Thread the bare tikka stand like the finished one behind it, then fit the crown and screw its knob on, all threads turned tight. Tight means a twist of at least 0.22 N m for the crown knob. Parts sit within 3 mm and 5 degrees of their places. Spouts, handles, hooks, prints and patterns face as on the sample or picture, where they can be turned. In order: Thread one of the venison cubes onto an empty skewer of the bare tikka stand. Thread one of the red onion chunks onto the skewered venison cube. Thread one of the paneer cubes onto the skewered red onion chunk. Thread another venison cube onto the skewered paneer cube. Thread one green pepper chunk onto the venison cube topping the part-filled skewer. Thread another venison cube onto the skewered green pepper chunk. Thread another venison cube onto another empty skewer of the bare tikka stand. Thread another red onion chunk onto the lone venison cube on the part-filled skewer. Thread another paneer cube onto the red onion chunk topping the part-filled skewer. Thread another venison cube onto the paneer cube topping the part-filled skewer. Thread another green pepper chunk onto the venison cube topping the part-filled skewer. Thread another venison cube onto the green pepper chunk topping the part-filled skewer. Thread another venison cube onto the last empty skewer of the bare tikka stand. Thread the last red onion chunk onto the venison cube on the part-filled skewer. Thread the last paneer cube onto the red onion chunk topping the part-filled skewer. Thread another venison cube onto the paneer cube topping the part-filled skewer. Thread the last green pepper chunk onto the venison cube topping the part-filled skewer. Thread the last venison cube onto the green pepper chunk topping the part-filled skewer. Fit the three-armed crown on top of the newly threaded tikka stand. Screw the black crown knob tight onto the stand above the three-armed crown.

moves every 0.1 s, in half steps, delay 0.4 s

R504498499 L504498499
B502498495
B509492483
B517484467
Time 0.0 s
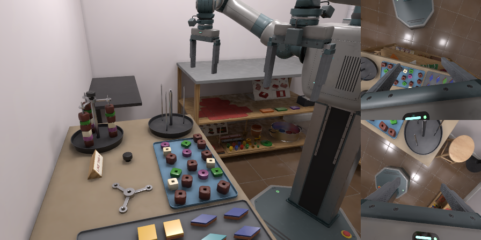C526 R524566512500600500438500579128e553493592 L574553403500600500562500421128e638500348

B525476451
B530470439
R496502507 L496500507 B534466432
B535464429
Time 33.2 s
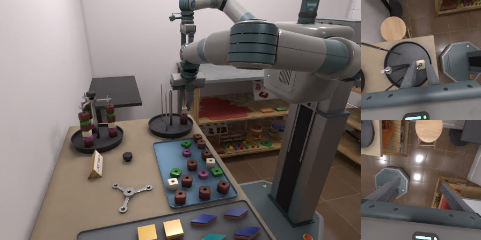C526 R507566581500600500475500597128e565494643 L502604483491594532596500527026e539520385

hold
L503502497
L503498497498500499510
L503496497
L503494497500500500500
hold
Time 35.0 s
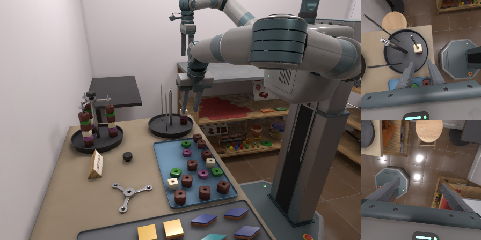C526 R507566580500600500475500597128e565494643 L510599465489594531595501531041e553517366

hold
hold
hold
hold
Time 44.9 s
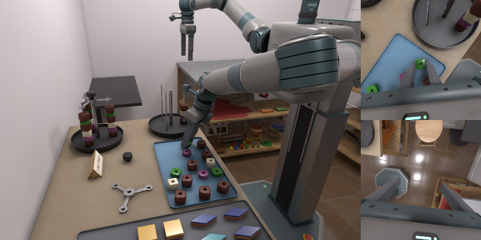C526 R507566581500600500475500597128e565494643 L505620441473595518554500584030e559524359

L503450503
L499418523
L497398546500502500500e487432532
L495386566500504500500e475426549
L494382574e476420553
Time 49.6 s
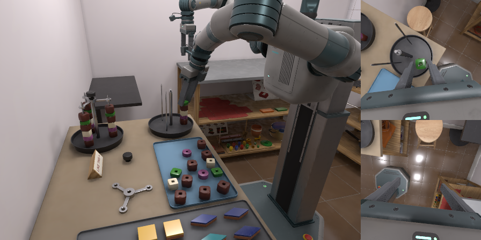C526 R507566581500600500475500597128e565494643 L503592482474594519560501580041e542502391

L534520410501542498500e554538402
L534530412501546498500e555548407
L533534414500546500500e555554411
L533538414500546500500e558554416
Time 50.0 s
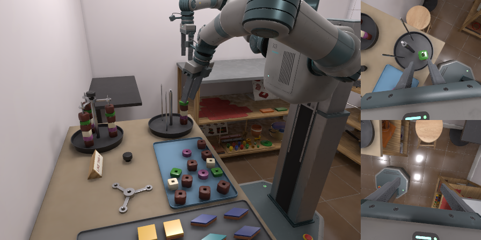C526 R507566581500600500475500597128e565494643 L508588472476594522568501573041e549501379

L535540415500548500500e557554424
L532546416500548500500e555554432
L531554422500548500500
L528566429500548500500
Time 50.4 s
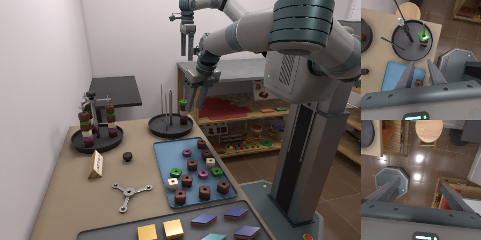C526 R507566581500600500475500597128e565494643 L512593458483594528585500553041e558509364

L522572440500542500500
L516572453500532500500
L511556466
L508534482498510499500
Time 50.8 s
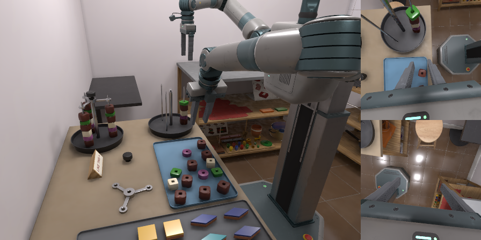C526 R507566580500600500475500597128e565494643 L517602445491594532596500529041e567518353

hold
hold
L501498498499500502500
L501498498
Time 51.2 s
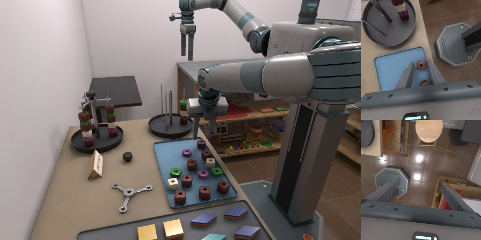C526 R507566580500600500475500597128e565494643 L519612439496594533599500515041e570526350

hold
hold
L502504501500502500500
L502508501500504500500
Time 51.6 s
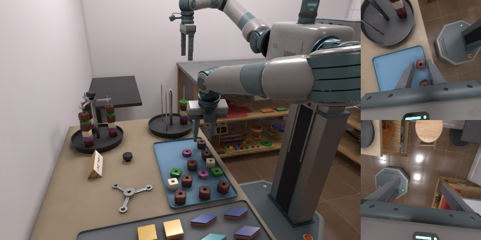C526 R507566581500600500475500597128e565494643 L519613438495595532599500514041e570526350

L502512501
L503512499
L503512499500502500500
L503512499
L503512499e494502504
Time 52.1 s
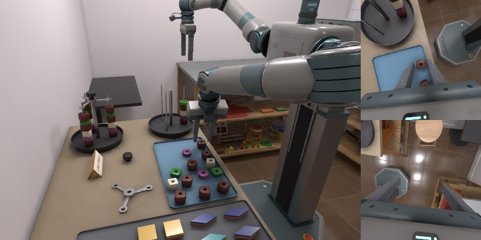C526 R507566581500600500475500597128e565494643 L519613438496595532599500513041e569527350

L502514501
L502512501
L503512499
L503508499
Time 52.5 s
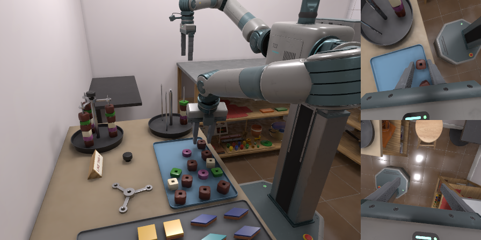C526 R507566580500600500475500597128e565494643 L519616438496595532599500511041e569528350

hold
hold
L503498499500500500485
L503500499
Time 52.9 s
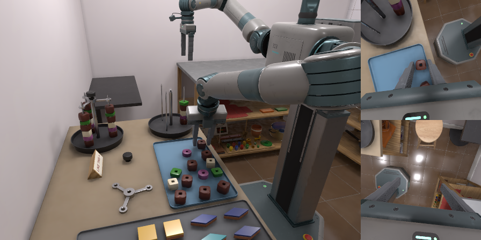C526 R507566581500600500475500597128e565494643 L519618439496595532599500511041e568528350

hold
hold
hold
hold
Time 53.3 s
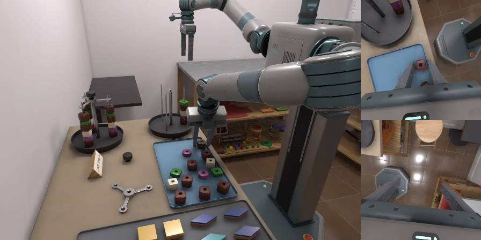C526 R507566581500600500475500597128e565494643 L519618438496595532599500511031e568529350

L503474499
L501446504
L493412527
L484394554e470440532
L477384575500498500500e456428549
L471380581e454424556
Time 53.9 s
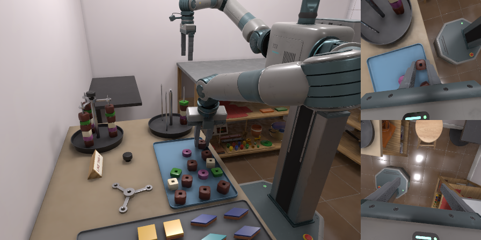C526 R507566580500600500475500597128e565494643 L519617438496595532599500511029e569527350

L471378579
L471376575
L469380578502498501500
L466390588
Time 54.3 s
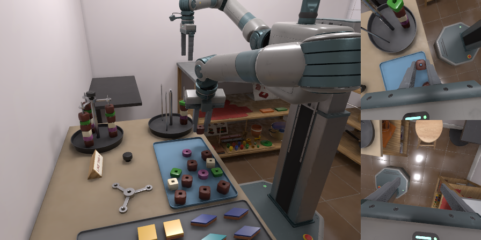C526 R507566580500600500475500597128e565494643 L516600447496595532599500512029e563516357

L463410604e444446591
L459432615500498500500e438454602
L463460610e442466599
L471478592
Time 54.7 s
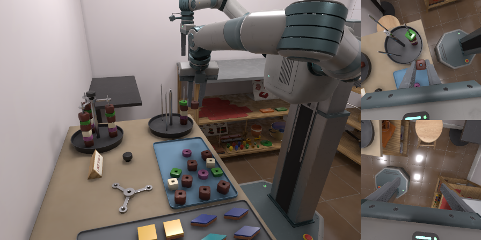C526 R507566581500600500475500597128e565494643 L511581460496595532599500513029e557505367

L483490558
L493496527
hold
hold
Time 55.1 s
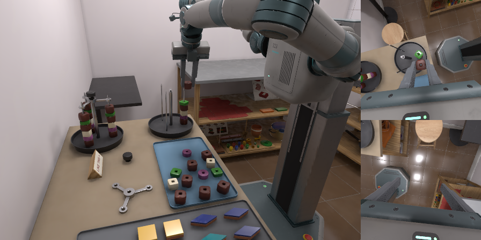C526 R507566581500600500475500597128e565494643 L504570478496595532599499514029e547499384

hold
hold
L503502499
L503508499
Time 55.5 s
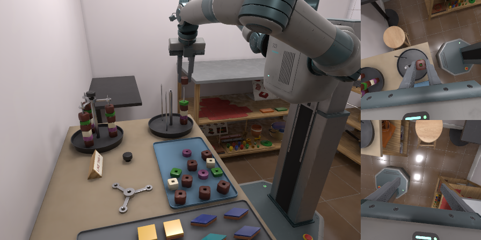C526 R507566580500600500475500597128e565493643 L503570483496595532599500514029e546498387

L505518497
L505528497
L504544499
L503558499
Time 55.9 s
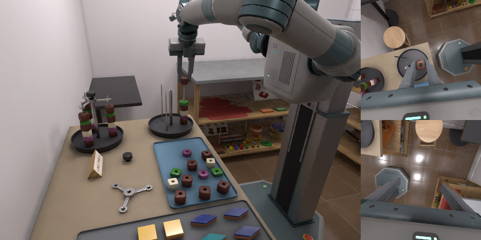C526 R507566581500600500475500597128e565494643 L502570483496595532599500514029e545499387

L503580497
L503596497500500500500
L503588497e484540503
L503568497e488530504
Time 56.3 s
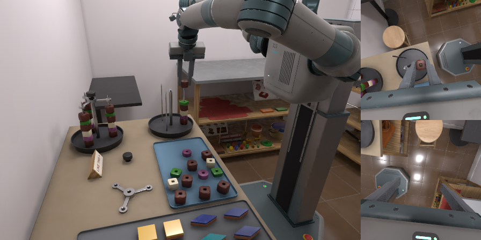C526 R507566581500600500475500597128e565494643 L502574483495594532599500514029e544501386

L505542497
hold
hold
hold
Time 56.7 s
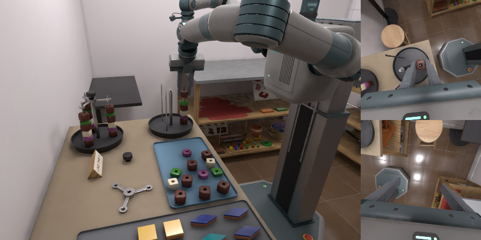C526 R507566581500600500475500597128e565494643 L502587483495594533599500514029e542508386

L503506497
L503500497499500497511
L503498497
hold
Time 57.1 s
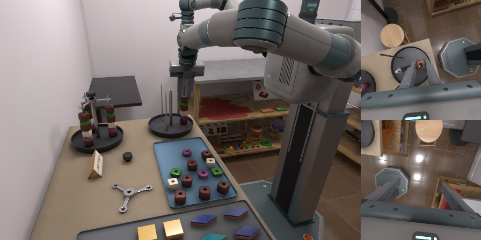C526 R507566581500600500475500597128e565494643 L502589483495594533599501514029e542508386

hold
L505492497
L505474491
L507458479
L514460452499498502500
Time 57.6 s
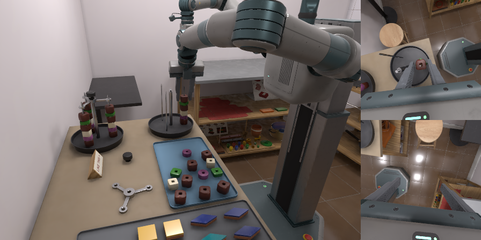C526 R507566581500600500475500597128e565494643 L502589483496594533599500514040e542508386

L526476422500494500500
L534504400500488500500
L539530384500482500500e565514408
L542546381500478500500e568522409
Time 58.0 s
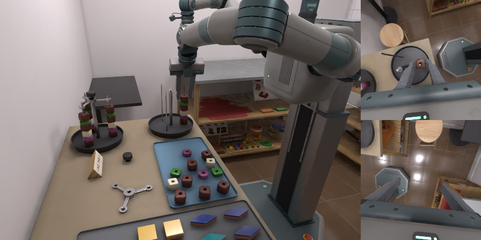C526 R507566581500600500475500597128e565494643 L503586482496594533599500514040e544506383

L543554379500476500500e575526409
L542556381500476500500e578532412
L542558381500476500500e580536417
L540558381500476500500e583540422
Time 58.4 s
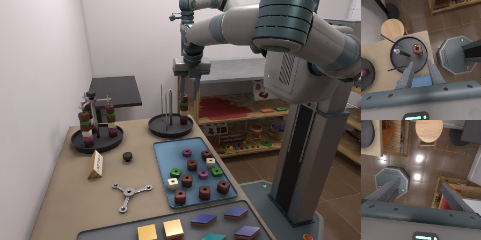C526 R507566580500600500475500597128e565494643 L508586466493594532598500521040e555507369

L540560381500478500500e589542424
L539564382498478499500
L539566389498478499500
L533562408
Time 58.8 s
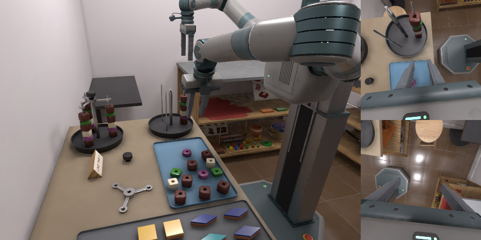C526 R507566581500600500475500597128e565494643 L514596446488594531594500534040e568513354

L527554431500490500500
L516536459
hold
hold
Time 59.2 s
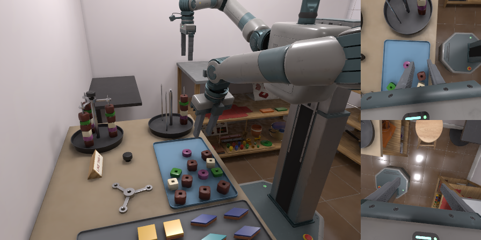C526 R507566580500600500475500597128e565494643 L520606427485594529589500546040e583520343

L503500499
hold
hold
L503500499500498500500
